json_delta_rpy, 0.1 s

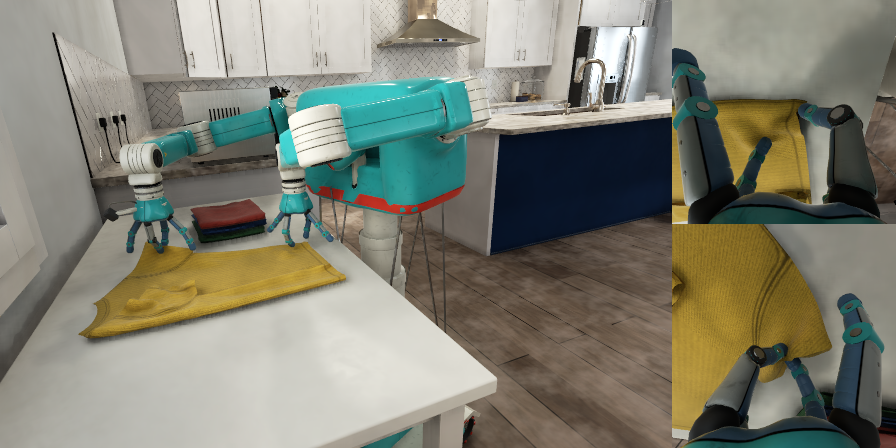R 538 -217 52, 0 -1 -100, -67 -75 0, 0, tips 0 -3 123, 75 0 122, 0 9 122, -75 0 121. L 240 -67 27, 0 1 -100, -95 -31 0, 47, tips 0 30 123, 96 0 108, 0 -30 123, -96 0 108. Base. Camera 767 710 374, -61 -72 -32, -75 66 -6

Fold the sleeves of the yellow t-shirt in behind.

{"left": {"position": {"x": 0.4, "y": 0.9, "z": 0.0}, "rotation": {"roll": 0.1, "pitch": -0.2, "yaw": 1.0}, "grip": 0.28, "thumb": {"thumb_x": 0.0, "thumb_y": -1.0, "thumb_z": -0.7}, "middle": {"middle_x": 0.0, "middle_y": 1.0, "middle_z": -0.3}}}
